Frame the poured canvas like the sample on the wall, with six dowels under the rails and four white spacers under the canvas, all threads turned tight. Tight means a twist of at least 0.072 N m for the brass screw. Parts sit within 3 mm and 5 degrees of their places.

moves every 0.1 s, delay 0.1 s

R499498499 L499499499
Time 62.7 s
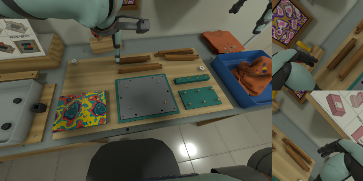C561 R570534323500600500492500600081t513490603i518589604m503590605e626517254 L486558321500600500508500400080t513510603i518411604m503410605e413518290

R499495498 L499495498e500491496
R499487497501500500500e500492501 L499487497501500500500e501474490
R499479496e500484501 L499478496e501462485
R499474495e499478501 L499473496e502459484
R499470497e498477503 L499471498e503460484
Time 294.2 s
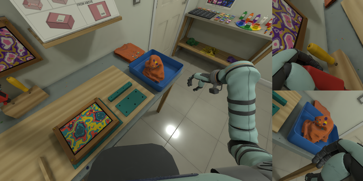C555 R575606332500600500459500591021t513523605i518557605m504556605e603610259 L333600318500600500474500403048t513499604i518442605m503435605e369573242

Li500505500
Li500505500
Lt500497501i500502500m500500501
Lt500484500i500508497m500504499
Lt501471497i499515494m500508498
Lt502465493i499521490m500512496
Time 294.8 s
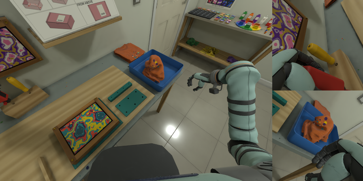C555 R575606332500600500459500591021t513523605i518557605m504556605e603610259 L333600318500600500474500403037t514492605i518448605m503436605e369573242

L500496499
L500488499t501468492i499522491m501516496
L500478499t501469491m501517496
L501467498t501472491i499518493m501521494
L503462497t501484494i499512497m500509499
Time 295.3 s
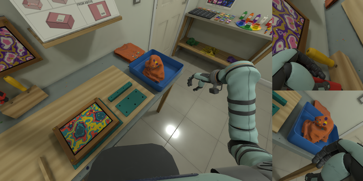C555 R575606332500600500459500591021t513523605i518557605m504556605e603610259 L332595318500600500474500403001t514470601i516464600m504449602e369569242

L505463495t502483493i499514495
L510468490t503482492i499515492m500504499
L520479479t505478490m500507498e496500474
L523490476m500506499
L514496486t504506505i501491504m500496504
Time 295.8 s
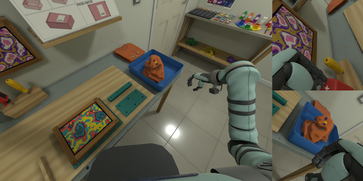C555 R575606332500600500459500591021t513523605i518557605m504556605e603610259 L338580312499600500474500403000t509464600i517468601m503457601e366565233

L505499496t504504504m500499503
Lt504501503m500501502
Lt503498502m500503501
Lt502497501
Lt502496500m501500500
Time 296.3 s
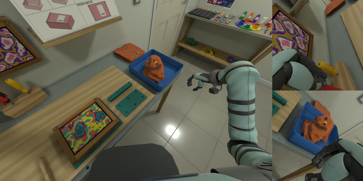C555 R575606332500600500459500591021t513523605i518557605m504556605e603610259 L340580310500600500474500403000t511467604i518459605m503457605e366566232

Lt502496498i500503499m500502499
hold
L504498497t502497499
L512497488
L516496482
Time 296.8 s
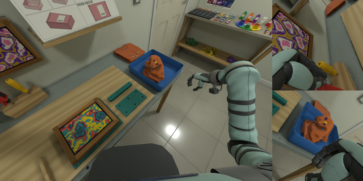C555 R575606332500600500459500591021t513523605i518557605m504556605e603610259 L342580309500600500474500403000t511466604i518459605m503458605e366566229

L511497487
L505498495
hold
hold
hold
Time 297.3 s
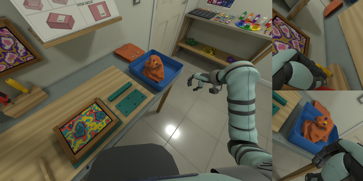C555 R575606332500600500459500591021t513523605i518557605m504556605e603610259 L345579305500600500474500403000t511465604i518459605m503458605e366567226

L500498499501501501500
L500498498501502501500t501502500i500497501m500496501
L500498499501504501500t501518502i502480503m500481503
L500499500501505501500t501530501i501464501m500466501
L500500500502506501500t501532500i499465499m501472500
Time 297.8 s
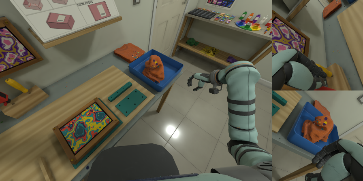C555 R575606332500600500459500591021t513523605i518557605m504556605e603610259 L345580306499600502469501405025t512480606i519443609m503441608e366568226

L499500500502507501500i498479497
L499499499502507502500i499489497m500490498
L500499499502507502500t500504499m500494499
L500499499502507502500
L499500500502507502500
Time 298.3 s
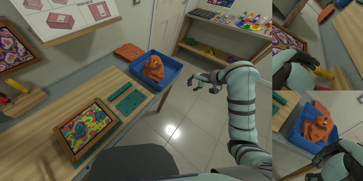C555 R575606332500600500459500591021t513523605i518557605m504556605e603610259 L344580306496600506457504410068t513501605i518420606m503420606e367569228

L499500500502507502500
L499499500502507501500
L499499499502506501500
L499499499502506502500
L500499499502507502500
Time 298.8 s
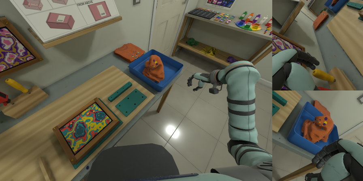C555 R575606332500600500459500591021t513523605i518557605m504556605e603610259 L343581306495599510447505416068t513501605i518420606m503420606e367569230

L500499500501507502500
L499499500501506502500
L500498499502505501500
L500499499501503501500
L499499500500502501500
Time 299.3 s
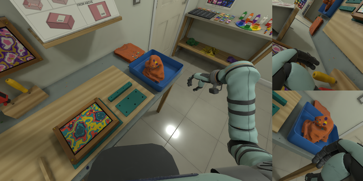C555 R575606332500600500459500591021t513523605i518557605m504556605e603610259 L342581307493599513437506422068t513501605i518420606m503420606e367569232

L494499505
L488500512
L483506517
L481513518
L486519513
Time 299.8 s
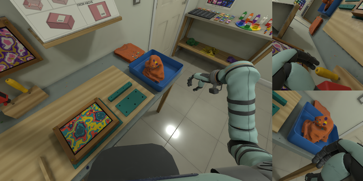C555 R575606332500600500459500591021t513523605i518557605m504556605e603610259 L335584313493599513436506423068t513501605i518420606m503420606e368566243

L493523507
L497524503
L499522501
L500518500
L501514499
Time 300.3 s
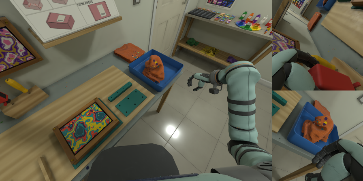C555 R575606332500600500459500591021t513523605i518557605m504556605e603610259 L332598316493599513436506423068t513501605i518420606m503420606e370571247

L501508499
hold
hold
hold
Lt500495500i500504500m500504500
hold
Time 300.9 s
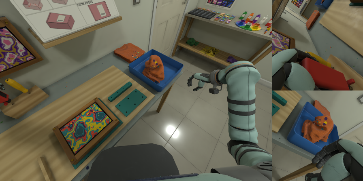C555 R575606332500600500459500591021t513523605i518557605m504556605e603610259 L332600316493599513436506423067t513500605i518421606m503421606e370572247

Lt500495500i500504500m500504500
Lt500495500i500504500m500505500
Lt500495500i500504500m500505500
Lt500495500i500504500m500505500
Lt500496500i500504500m500505500
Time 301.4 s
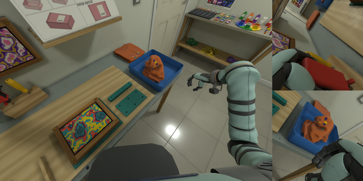C555 R575606332500600500459500591021t513523605i518557605m504556605e603610259 L332600316493599513436506423052t513493605i518427606m504428606e370572247

Lt500496500i500504500m500505500
Lt500496500i500504500m500505500
Lt500501500i500504500m500506500
Lt500501500i500505500m500500499
Li500505500
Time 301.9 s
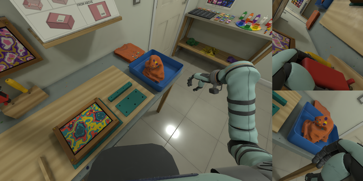C555 R575606332500600500459500591021t513523605i518557605m504556605e603610259 L332600316493599513436506423045t513492605i518434606m503433606e370572247

Li500505500
Li500506500
Li500506500
Lt500487499i500507498m500504500
Lt502474495i500514496m500508499
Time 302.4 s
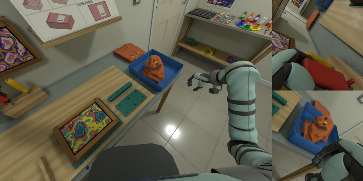C555 R575606332500600500459500591021t513523605i518557605m504556605e603610259 L332600316493599513436506423041t513489604i518439605m504433605e370572247

Lt503465490i499521493m500511498
L501493499t503467491
L501484499t503466490i499524492m500513497
L502473499
L502463499
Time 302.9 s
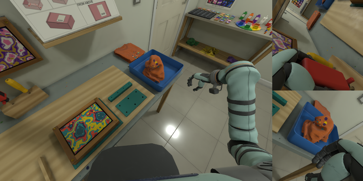C555 R576606332500600500459500591021t513523605i518557605m504556605e603610259 L332595316493599513436506423038t513488605i518439605m503435605e370569247

L504460496
L509463492
L516472484e496500481
L526484474
L528493472
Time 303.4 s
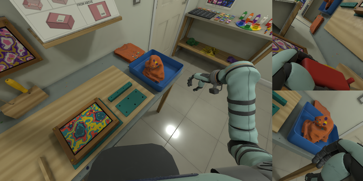C555 R575606332500600500459500591021t513523605i518557605m504556605e603610259 L338580310492599513436505423038t513488605i518440605m503435605e367567237

L523496478
L514497487
L507497495
hold
L501498499
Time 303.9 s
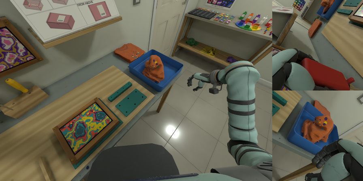C555 R575606332500600500459500591021t513523605i518557605m504556605e603610259 L345579304493599513436506423038t513488605i518440605m503435605e367570229

hold
hold
hold
L502497498
hold
hold
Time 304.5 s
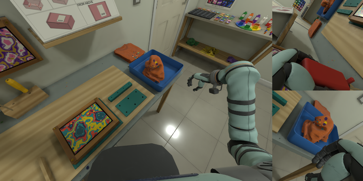C555 R575606332500600500459500591021t513523605i518557605m504556605e603610259 L345579304493599513436506423038t513488605i518440605m503435605e367570229

B499500500
B495496500
B486488500
B476480500
B468473499
B461467499
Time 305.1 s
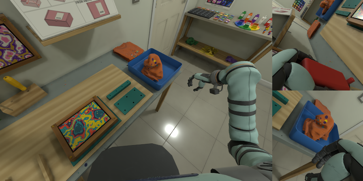C555 R577606331500600499459501591021t513523605i518557605m504556605e607610255 L346580303493599513436506423038t513488605i518440605m503435605e371570225

B455462499
B453460500
B452460500
B454461499
B457464499
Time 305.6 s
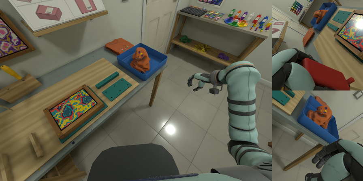C555 R575606332500600500459500591021t513523605i518557605m504556605e603610260 L345579304493599513436506423038t513488605i518440605m503435605e367570229

B463469499
B471475500
B480483500
B490492500
hold
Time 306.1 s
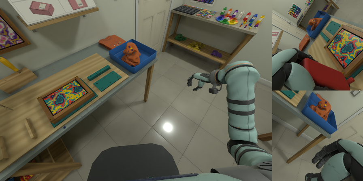C554 R575606333499600500459500591021t513523605i518557605m504556605e601610261 L344579304492599514436506423038t513488605i518440605m503435605e365570231

hold
hold
hold
hold
hold
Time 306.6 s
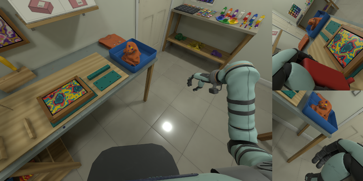C555 R576606332500600500459500591021t513523605i518557605m504556605e603610259 L345580304493599513436506423038t513488605i518440605m503435605e368570228

hold
hold
hold
L502497500
L509497506500499500500t501470491i499520494m501510497
